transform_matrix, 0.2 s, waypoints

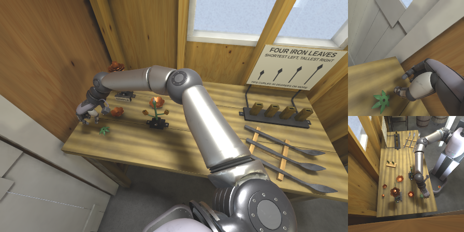R 582 78 953, -5 10 -99, 32 94 8, 12, tips 13 22 105, 13 56 105, 6 37 62, -8 34 55. Base. Head -31 53. Camera 116 -39 1444, 52 -31 -80, -51 -86 0
matrix: -0.945 0.322 -0.053 0.582 0.315 0.944 0.100 0.078 0.082 0.078 -0.994 0.953; gripper: 0.012; thumb: 0.013 0.022 0.105; index: 0.013 0.056 0.105; middle: 0.006 0.037 0.062; ring: -0.008 0.034 0.055
base: 0.000 0.000 0.000
head: -0.534 0.919

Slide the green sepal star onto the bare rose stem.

matrix: -0.968 0.250 -0.005 0.588 0.250 0.968 0.009 0.059 0.007 0.008 -1.000 0.957; thumb: 0.012 0.023 0.105
